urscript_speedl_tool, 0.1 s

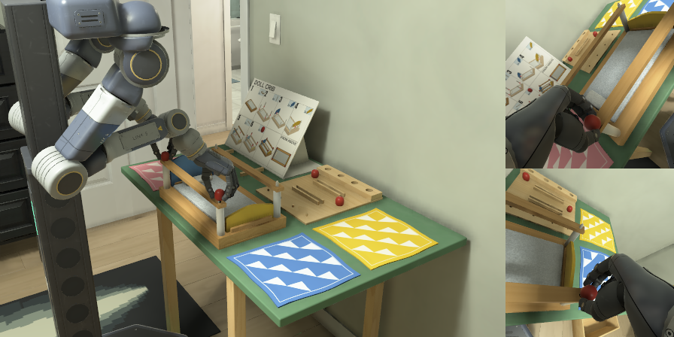R -91 621 1276, 0 100 0, 99 0 13, 20, tips 15 28 124, 21 62 125, 4 63 125, -13 57 121, -28 59 110. L -285 633 1578, 1 100 1, -99 1 -14, 18, tips 15 -29 124, 21 -63 126, 4 -60 125, -13 -56 122, -28 -58 110. Base. Camera 783, 0 40 92, 100 0 0

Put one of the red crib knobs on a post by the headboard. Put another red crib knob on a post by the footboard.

speedl(in_tool([0.000, 0.000, 0.000, 0.00, 0.00, 0.00]), a=5) # right
rq_move(244) # right
set_thumb([-0.014, -0.001, 0.006]) # right
set_index([0.000, 0.000, 0.000]) # right
set_middle([0.000, 0.000, 0.000]) # right
set_ring([0.000, 0.000, 0.000]) # right
set_little([0.000, 0.000, 0.000]) # right
speedl(in_tool([0.001, -0.004, 0.006, 0.00, 0.00, 0.00]), a=5) # left
rq_move(247) # left
set_thumb([0.000, 0.000, 0.000]) # left
set_index([0.000, 0.000, 0.000]) # left
set_middle([0.000, 0.000, 0.000]) # left
set_ring([0.000, 0.000, 0.000]) # left
set_little([0.000, 0.000, 0.000]) # left
set_base([0.000, 0.000, 0.00])
